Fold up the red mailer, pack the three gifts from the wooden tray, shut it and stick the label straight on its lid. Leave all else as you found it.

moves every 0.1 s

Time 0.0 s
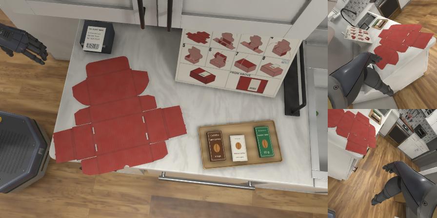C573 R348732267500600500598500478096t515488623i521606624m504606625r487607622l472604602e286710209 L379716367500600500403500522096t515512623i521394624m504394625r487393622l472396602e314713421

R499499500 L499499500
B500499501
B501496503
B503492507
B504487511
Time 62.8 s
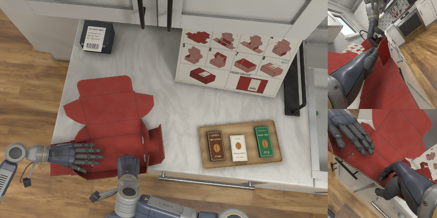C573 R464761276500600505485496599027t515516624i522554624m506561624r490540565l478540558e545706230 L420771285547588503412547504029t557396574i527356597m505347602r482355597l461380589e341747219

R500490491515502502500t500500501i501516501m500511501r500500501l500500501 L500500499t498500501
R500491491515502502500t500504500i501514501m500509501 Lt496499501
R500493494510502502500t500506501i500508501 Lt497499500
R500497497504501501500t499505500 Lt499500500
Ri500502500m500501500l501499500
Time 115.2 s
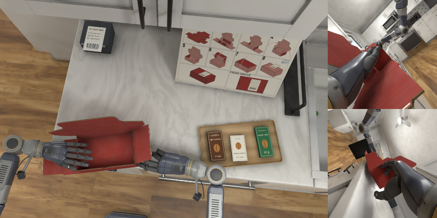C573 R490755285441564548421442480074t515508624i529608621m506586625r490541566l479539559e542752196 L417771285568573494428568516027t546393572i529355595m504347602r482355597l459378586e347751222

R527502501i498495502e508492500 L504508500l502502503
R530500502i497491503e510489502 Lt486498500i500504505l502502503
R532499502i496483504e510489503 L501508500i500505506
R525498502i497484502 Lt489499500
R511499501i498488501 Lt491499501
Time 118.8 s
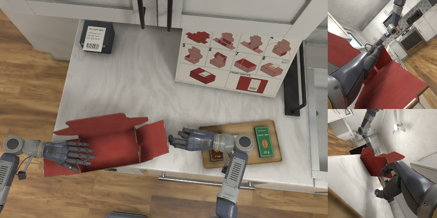C573 R512755304433562541426439472052t515513624i524580625m506580625r490540566l479539560e542732223 L419770285566575495426566513030t555396574i527355595m504347602r482355597l461377585e346751222

Li500501501l499500497
Li500501501l499501499
Ll499497495
Li500502502l500499499
Rt500499500i500501500m500501500 Ll500500501
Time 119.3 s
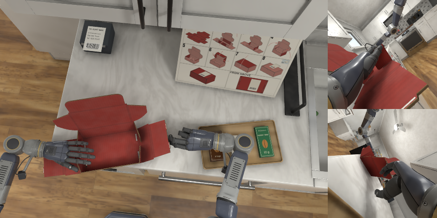C573 R512755304433562541426439472052t515513624i524580625m506580625r490540566l479539560e542732223 L418770285566575494426566512030t555396574i526355595m504347602r482355597l459376581e346751222

R502499486499501499500t500491500i500509500m500509500e509506485 Li500502503
R506499468498502499500t500490500i500510500m500510500e518518462 Li501502502
R509498454498503498500e518525450 Ll500501502
R509497448497503498500e512525446 Ll500502502
R504495450496505497500e507521448 Li500501502l501502503
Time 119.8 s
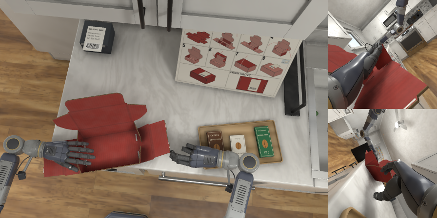C573 R516754286437566541423440478071t515504624i524590625m506590625r490540566l479539560e549741202 L419770285566575494426566513029t555396574i527358597m504347602r482355597l460376583e346751222

R494493461492508495500e503516454 Li500500501
R485490474489511493500 Li500501502
R480489485489512492500 Li500501501l500500501
R478489491489513492500 Li500502502l500501501
R478489493488513493500 Ll500502502
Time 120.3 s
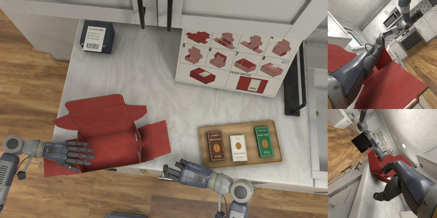C573 R509750273456580539414450506072t515503624i524590625m506590625r490540566l479539560e550747184 L418770285566575494426566513029t555396574i527357597m504347602r482355597l461376584e346751222

R478489494488513493500
R478489495489513493500e511487497 Ll499502503
R478489495489513493500 Ll499501502
R478490494489514492500
R477490495489514492500 Li500501500l499502502
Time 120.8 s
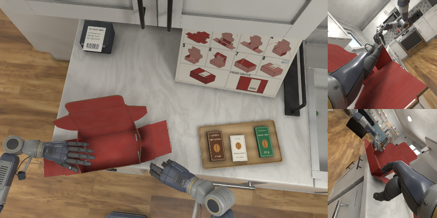C573 R498745270477593529413467537072t515503624i524590625m506590625r490540566l479539560e556739183 L418769285566575494426566513029t555396574i527357597m504347602r482355597l461377585e346751222

R477490496488513493500 Ll499501501
R477491498488514494500 Ll499501501
R475492501489515494500 Li500501502
R473493504490515494500e503466539 Li500501501l499502502
R470495508490515495500e497467544 Li500501502
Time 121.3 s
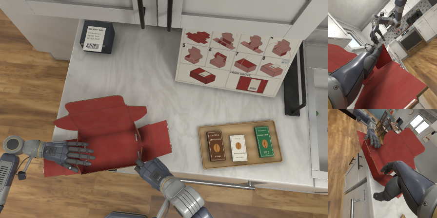C573 R485741270496599512424489564072t515503624i524590625m506590625r490540566l479539560e561722199 L419770285566575495426566513029t555396574i527358598m504347602r482355597l460377585e346751222

R468497511490516496500e488470549 Li500500501l499502502
R467499513491517496500e481471550 Li500500501
R467499514491517496500 Li501500500
R467499514491517496500 Li501500500
R468502514492516497500
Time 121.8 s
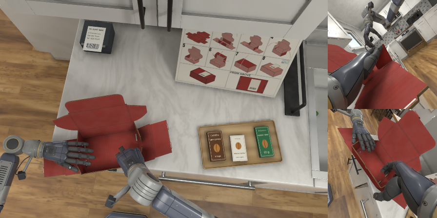C573 R468740276505600494447508585072t515503624i524590625m506590625r490540566l479539560e549707226 L418770285566575494426566513029t555396574i527356597m504347602r482355597l460378585e346751222

R471512512492515497500
R478523510493512497500 Li500501501l500501501
R488532505495506498500e483508512
R497536501497502499500e494515502
R501534499e499516498 Li500501502
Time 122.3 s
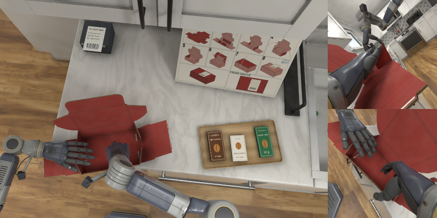C573 R458753281508598481463520591072t515503624i524590625m506590625r490540566l479539560e537708237 L418770285566575494426566513030t555396574i527356596m504347602r482355597l460378585e346751222

R501529499500500500500
R501522500 Ll500501502
R500516500 Li500503503
R500509499 Li500504504l500501501
Ll499500500
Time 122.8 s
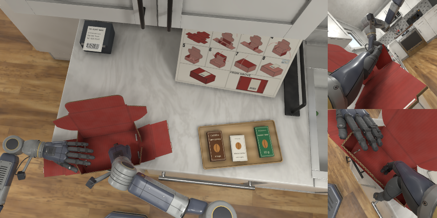C573 R458763281507598482463519591071t515503624i523589625m506589625r490540566l479539560e537713236 L418769285566575494426566513029t555396574i527357598m504347602r482355597l460377585e346751222

Ri500502500m500502500 Li500501500l499500500
Li500500499l499501501
Ri500503500m501503500 Ll499501501
Rm501503501 Li500501501l499501501
R501505499t500506500i500495500m500496501 Li500501501l499502502
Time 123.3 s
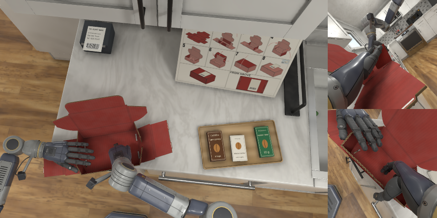C573 R458763281506598483463518591071t515503624i523589625m506589625r490540566l479539560e537714235 L418770285566575495426566513029t555396574i527358597m504347602r482355597l460376583e346751222

R500505500497500498500
R499505502496500498500t500506500i500495500m500495500 Li500500501l500503503
R499505502496500498500t500499500i500494500m500495500 Ll500503503
R500505501496500498500t500499500i500495500m500495500
R500505501496500498500t500505500i500498500m500499500r500500499l500500499 Li501499500
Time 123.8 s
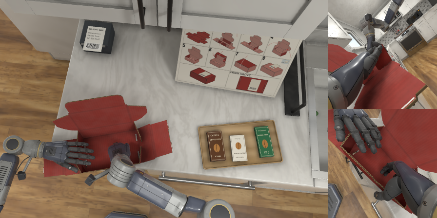C573 R457763283507598481464521591061t515506624i524582625m506582625r490540566l479539560e535713237 L418770285566575494426566513029t555396574i526358598m504347602r482355597l460378586e346751222

R500505501496500498500t501513500i500497501m500498500r500500497l500500497 L501499499i501499499
R500505502496500498500t501518499i500495500m500496499l501500497 L500490499i501499499l499501501
R500505502r500500497 L499482499497500500500i501500499
R500505500497500498500t501513499i499494500m500493500r500500497l501501497 L497481498491498499500l500499499
R501505498t501507499i500496500m500496500 L496484496485496499500i500498497l501498498e494494499
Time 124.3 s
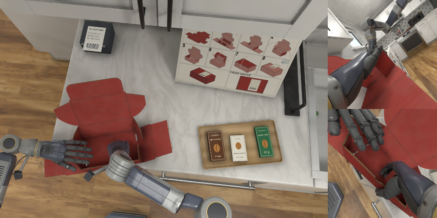C573 R457764284509597478464524590044t515518624i524576624m506576624r491540563l479539557e533713239 L418764285566575490426567508028t555396574i527358599m504347602r482355597l459379587e345750222

Rt500504500i500498501m500499501r500500497 L495487496482495499500
Rt500501500r500500497l500500498 L495489498482495499500
Rt500500501i500501501m500502501r499501498l500501498 L495489501482496499500
Rt500500501i500502500m500502500l500501500 L495489504482496499500
Rr499501501l500500501 L495490506483495499500
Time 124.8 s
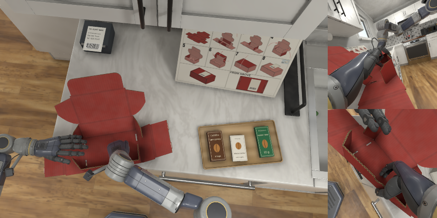C573 R457764284509597477464524590043t515516624i523574625m506575625r490541559l479541553e533712239 L415757284569567471427565479028t555396574i527359600m504347602r482355597l460377585e343748222

Rt500501500i500503501r500500503l500499502 L495491508483495499500e496493506
Rt500501500m500503501l500499502 L495492510482496499500
Rr500500503l500499502 L496493510485496499500
Rr500500502l501500502 L498496505492498499500
Rt501500500r500500502
